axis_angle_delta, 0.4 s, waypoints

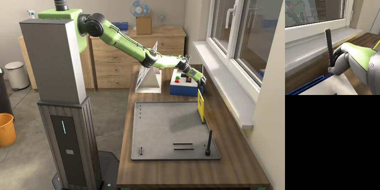R 366 -770 106, 40 -41 -82, -70 -71 2, 17, tips 14 29 124, 24 60 125, 6 63 125, -10 43 56. Base. Camera -1111 -653 825, 85 17 -49, 19 -98 -2

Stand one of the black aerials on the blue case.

position: 0.0 -0.2 -0.7; rotation: -0.19 -0.27 0.95 3.2; gripper: 0.3; thumb: 0.0 1.9 -0.6; index: -0.2 -0.6 -0.2; middle: -0.1 -1.1 -0.5; ring: 0.0 0.0 0.0
base: 0.0 0.0 0.0
